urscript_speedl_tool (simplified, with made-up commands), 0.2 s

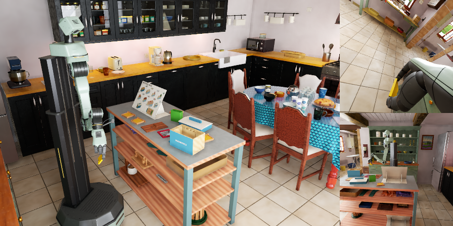R -427 874 1422, -5 99 9, 26 10 -96, 36, tips 21 18 149, 20 93 150, 8 54 76, -14 51 68. Base. Camera 1007, 0 39 92, 100 1 0

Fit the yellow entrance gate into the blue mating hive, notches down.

speedl(in_tool([0.000, 0.000, 0.000, 0.00, 0.00, 0.00]), a=5)
rq_move(209)
set_thumb([0.000, 0.000, 0.000])
set_index([0.000, 0.000, 0.000])
set_middle([0.000, 0.000, 0.000])
set_ring([0.000, 0.000, 0.000])
set_base([0.001, 0.000, 0.09])
